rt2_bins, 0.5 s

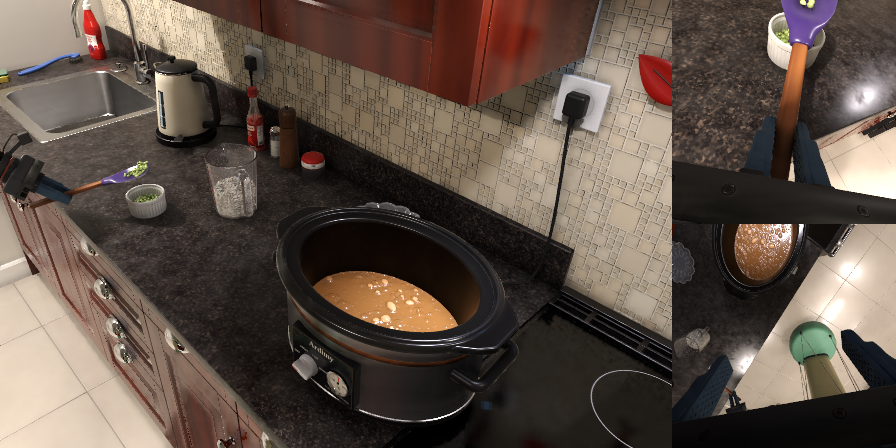R 797 158 1593, 0 0 -100, 0 -100 0, 110. L 249 614 972, 78 17 -61, 21 -98 0, 19. Camera 923 -483 1670, -3 82 -57, 100 4 1

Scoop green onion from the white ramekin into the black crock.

0 128 128 128 128 128 128 0 132 129 131 129 119 128 255
